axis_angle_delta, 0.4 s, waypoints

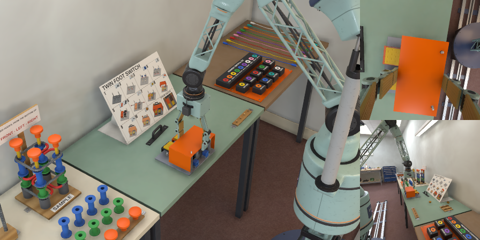R 583 211 107, 0 -1 -100, -100 0 0, 112. Base. Camera -326 1623 1443, 46 -66 -59, -82 -57 1

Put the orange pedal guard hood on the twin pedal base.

position: 0.0 0.0 -0.7; rotation: 0.14 -0.13 0.98 0.2; gripper: 10.3
base: 0.0 0.1 0.0
